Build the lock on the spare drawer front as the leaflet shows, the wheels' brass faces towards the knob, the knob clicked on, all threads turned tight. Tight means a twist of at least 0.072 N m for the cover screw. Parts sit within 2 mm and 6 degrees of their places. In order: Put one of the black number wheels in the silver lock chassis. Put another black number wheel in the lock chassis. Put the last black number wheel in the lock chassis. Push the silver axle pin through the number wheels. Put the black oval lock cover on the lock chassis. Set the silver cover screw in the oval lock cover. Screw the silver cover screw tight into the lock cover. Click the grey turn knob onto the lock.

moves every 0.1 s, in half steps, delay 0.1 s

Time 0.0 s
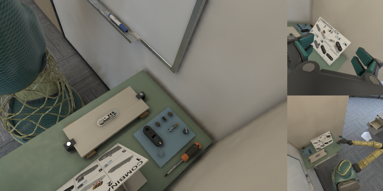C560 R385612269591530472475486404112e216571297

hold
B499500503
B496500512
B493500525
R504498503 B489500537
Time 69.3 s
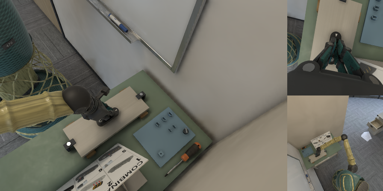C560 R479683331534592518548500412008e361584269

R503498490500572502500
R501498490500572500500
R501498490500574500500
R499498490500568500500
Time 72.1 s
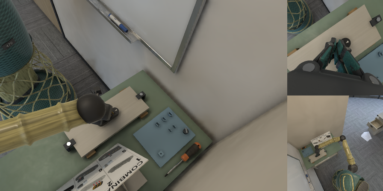C560 R477682332513593535594499466008e363603261

R511500495502580500500e487430522
R511500494500576500500e494424529
R509500493500574500500
R509500491500574500500
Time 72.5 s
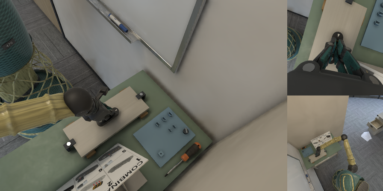C560 R479682331531593521558500418008e361587267

R507500491500574500500
R505500491500574500500
R503500490500574500500
R503500490500574500500
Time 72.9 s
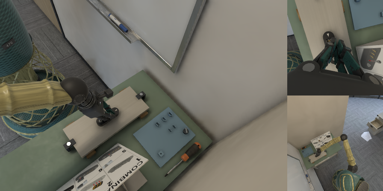C560 R479683329538593502504500400008e365570281

R501498490500564500500
R501498492500550500510
R503498496500516500506
R504498503498478500500
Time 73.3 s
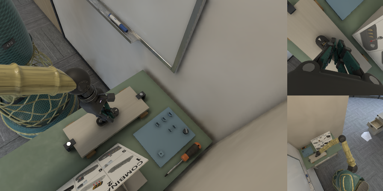C560 R479682327535593486463500407012e370562290

R501500506500448500500
R501500508500432500500
R501500508500426500500
R499500510500426500500
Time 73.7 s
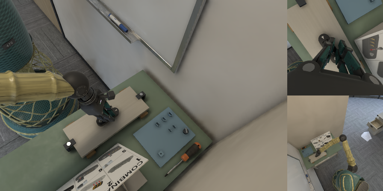C560 R480682329537593501503500400014e364573278

R499500510500426500500
R497500510500426500500
R495500507500426500500
R495500509500424500500
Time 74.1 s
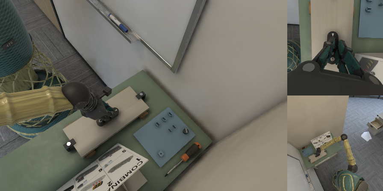C560 R479682331531593520557499418014e361590266

R493500509500422500500
R491502507500418500500
R489502505500414500500
R489502505500410502500
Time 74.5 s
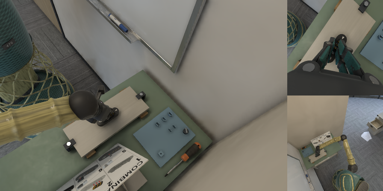C560 R477682332514593535594499465014e364605262

R489502505500416502500
R492502503500430500500
R494500501500452500500
R498500502500478500500
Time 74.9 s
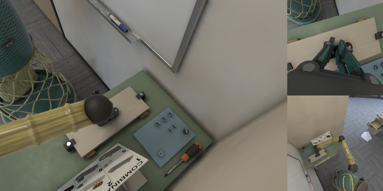C560 R475682332492593537598499522014e371611263

R500500502
hold
hold
R504500501500524502486
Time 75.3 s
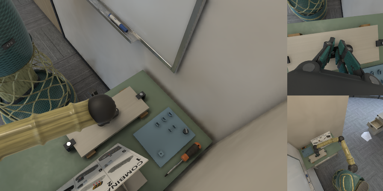C560 R475682333490593536596499527014e372611263

R506500501500550502500
R508498501500570500500
R512498500500584500500
R512498498500588502500
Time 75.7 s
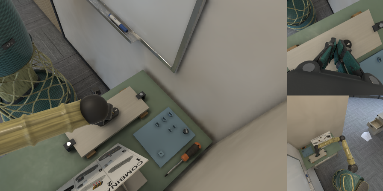C560 R476682333509593537597500478008e365606262

R511498495500586502500
R511498494500582500500e481428520
R509498493500578500500e490422529
R507498493500574500500
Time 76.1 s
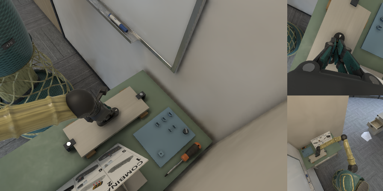C560 R478683332529593525565500424008e361592265

R507498491500574502500
R505498491500574502500
R503498490500574500500
R503498490500574500500
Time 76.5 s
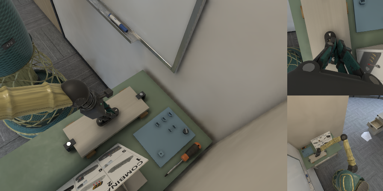C560 R479683330537593506514500401008e364574277

R501498490500574502500
R499498492500566502500
R499496492498554500510
R501496496498524500506
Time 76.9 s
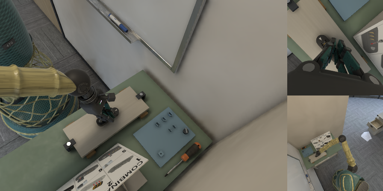C560 R479683327535593487465500406011e370561292

R502496502500486500500
R499500506500454502500
R501500508500434502500
R501500510500428500500
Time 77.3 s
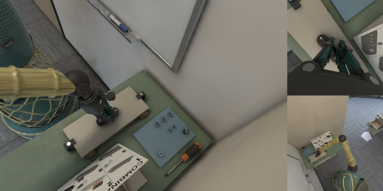C560 R479682329537593497493499400014e367567284

R501500510500426500500
R499500510502426500500
R497502510502426500500
R495502507500426500500
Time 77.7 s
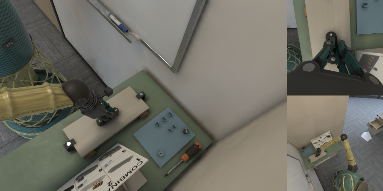C560 R479682331532593517548500412014e362584269

R495500509500426500500
R493500509502424500500
R491502507502420500500
R491502505500416500500
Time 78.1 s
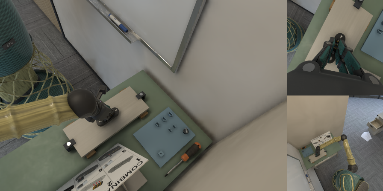C560 R477682332517593533589500453014e363600262

R489502505500410500500
R489502506500412500500
R491502505500428502500
R494500501500454502486
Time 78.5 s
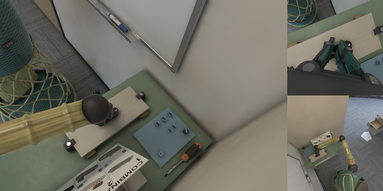C560 R475682333495593537599500514014e370610263

R500500502500500500500
R506500503500542500500
R510500501500570500500
R512500500500586502500
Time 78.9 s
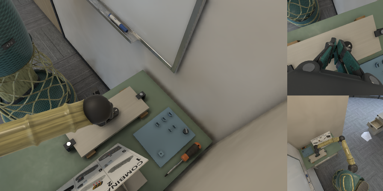C560 R476682333503593537600500492007e367607262

R512500498500590502500
R511500495500586500500
R511500494500580500500e485430522
R509500493500578500500
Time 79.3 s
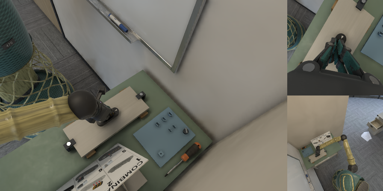C560 R478682332525593528574500433007e361595264

R509500493500576500500
R507500491500574500500
R505500491500574500500
R505500491500572502500
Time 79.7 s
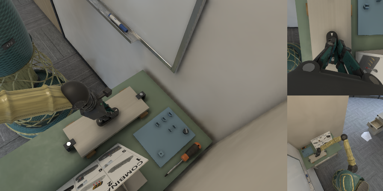C560 R479683330536593509525500403007e363577275

R503500490500572502500
R501500490500572500500
R501500492498562500500
R501500494498546500510
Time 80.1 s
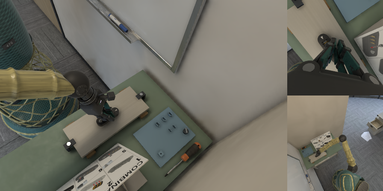C560 R479683328536593490473500404007e369562290

R502500498500512500506
R502500502500476500500
R499500504500448500500
R501498508500432500500
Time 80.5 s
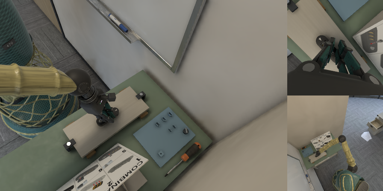C560 R479682328536593494485500401014e367565286

R501500510500428500500
R501500510500428500500
R497500510500428500500
R497500510502426500500
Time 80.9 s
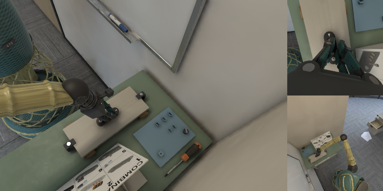C560 R479682331534593514539499408014e362581272

R495500507502426500500
R493502509502424500500
R493500509500420500500
R493502507500418500500
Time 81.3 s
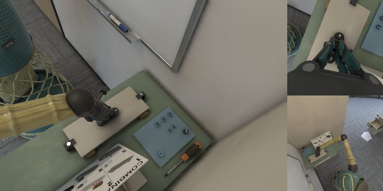C560 R478682332520593531584500445014e362598263

R491502507500414500500
R489502505500412500500
R489502505500420500500
R492502503500436502500
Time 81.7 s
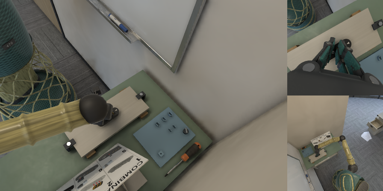C560 R475682333498593537600500506014e369609263

R494500501500458502500
hold
hold
R500500500500500500500
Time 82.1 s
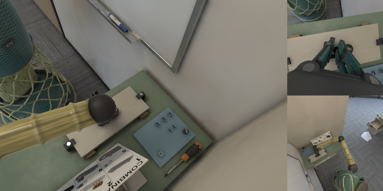C560 R475682333490593536597500525014e372610264

hold
R500500500500500500487
R502498500500514500500
R506500503500536500500
R508500501500558500500
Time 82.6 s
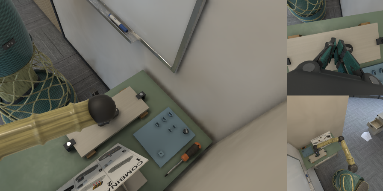C560 R475682333493593537599500517008e370610263

R512500500500580500500
R512500498500590500500
R513500496500588500500e471438508
R511500494500584502500
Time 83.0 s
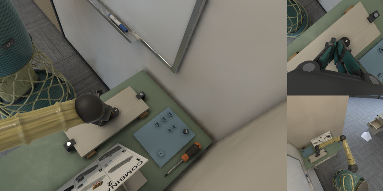C560 R477683333516593534591500458008e363600262

R509498493500580502500
R507498491500576500500
R507498491500572500500
R505498491500572502500
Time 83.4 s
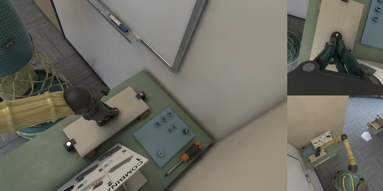C560 R479683331533592519551500414008e362584270

R505498491500570502500
R503498490500572500500
R501498490500574500500
R499498492500566502500
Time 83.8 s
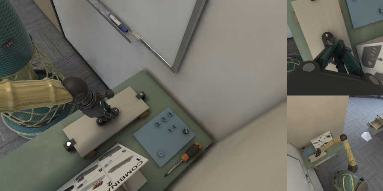C560 R479683329538593500498500400008e367567284

R499498494500552502510
R501496496500522500506
R502496502500486500500
R501500506500456500500
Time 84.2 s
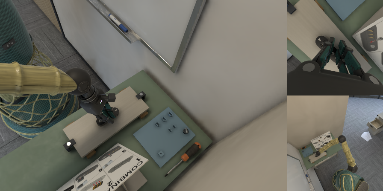C560 R480682328536593489471500404015e369563290

R501500508500436500500
R499500510500428500500
R499500510500428500500
R499502508500428500500
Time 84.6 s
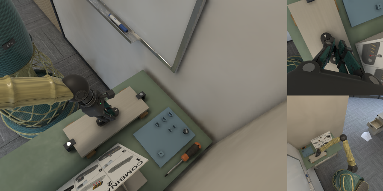C560 R479682330537593507519500402014e363576275

R497502510500428500500
R495500509502428500500
R493500509502424500500
R493502507500422500500
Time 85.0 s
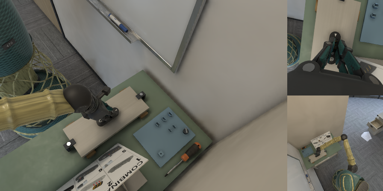C560 R479682332527593525568500427014e361594264

R491502507500418500500
R491502507500412500500
R489502505500408500500
R489502505500418500500
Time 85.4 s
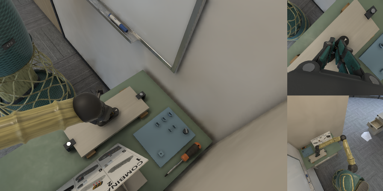C560 R476682333507593537598500483014e367607262

R492502503500436500486
R496500501500474500500
R504500503500518502500
R508500501500554502500
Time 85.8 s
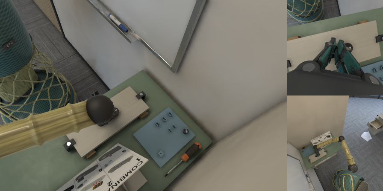C560 R475682333494593537599500516008e370610263

R510500499500578500500
R512500498500588500500e462448499
R513500496500586500500
R511500495500582502500
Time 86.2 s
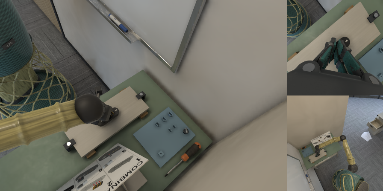C560 R477683332516593534591500458008e362600262

R511500494500578502500
R509500493500574500500
R507500493500572500500
R507500491500570500500
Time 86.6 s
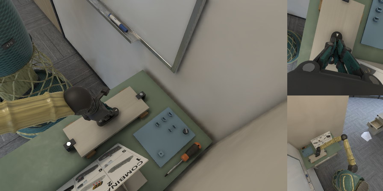C560 R479683331532593520552500415008e361584269

R505500491500568500500
R505500491500570500500
R503500490500572502500e531420581
R501498492500564502500e532434575
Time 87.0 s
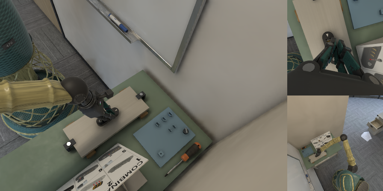C560 R479683329538593501501500400008e366567284

R501498494500550500510e526454558
R501498496500522500506
R502498500500486500500
R501500504500458500500
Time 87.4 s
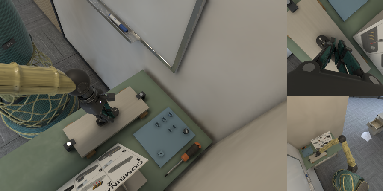C560 R479683328536593491475500403014e368562289

R501498508500438500500
R501500510500430500500
R501500508500430500500
R499500508500430500500
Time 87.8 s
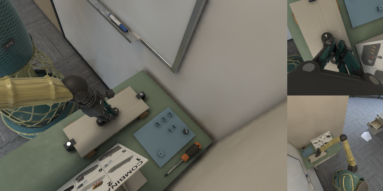C560 R480682330536593508521500402014e363577275

R495500509500430500500
R495500509500430500500
R495502509500426500500
R493502507500422500500
